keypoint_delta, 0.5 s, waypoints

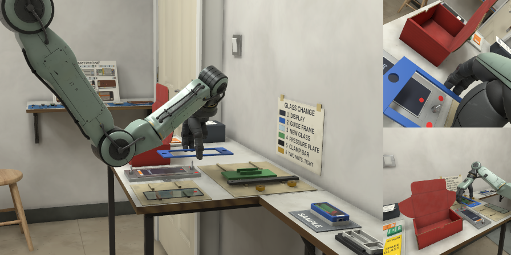R 10 363 1590, 1 100 0, -30 0 96, 90, tips 19 2 149, 31 110 150, 8 111 150, -13 52 67. Camera 1288, 0 18 98, 100 -1 0

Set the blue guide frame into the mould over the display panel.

R403523500493499513502500484t500510500i500494500m500497500r500500500
